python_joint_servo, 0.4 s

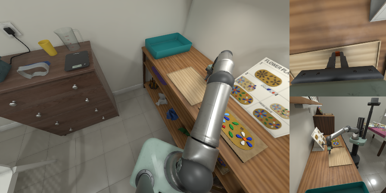R joints 2 65 -18 42 17 75 35, 748 -98 36, 0 0 -100, -76 -65 0, 14. Torso joints 421. Base. Camera -1 177 641, 52 21 -82, 38 -93 0
arm.servo_j([0.029, 1.133, -0.317, 0.737, 0.300, 1.303, 0.615])
arm.gripper.move(0.014)
torso.move(0.421)
base.move(0.000, 0.000, 0.000)

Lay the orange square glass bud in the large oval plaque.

arm.servo_j([0.027, 0.945, -0.348, 1.045, 0.306, 1.195, 0.453])
arm.gripper.move(0.011)
